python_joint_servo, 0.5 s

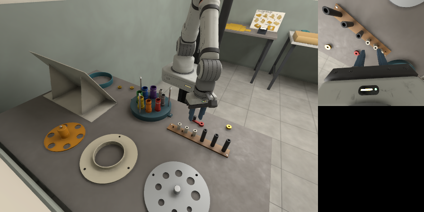R joints -36 31 103 -1 46 -14, 489 309 123, 0 -1 -100, 77 -64 1, 35. Torso joints 485. Base. Camera 989 458 578, -64 -44 -63, -60 80 5
arm.servo_j([-0.629, 0.542, 1.802, -0.014, 0.804, -0.236])
arm.gripper.move(0.035)
torso.move(0.485)
base.move(0.000, 0.000, 0.000)

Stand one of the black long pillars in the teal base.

arm.servo_j([-0.707, 0.635, 1.682, -0.006, 0.822, -0.260])
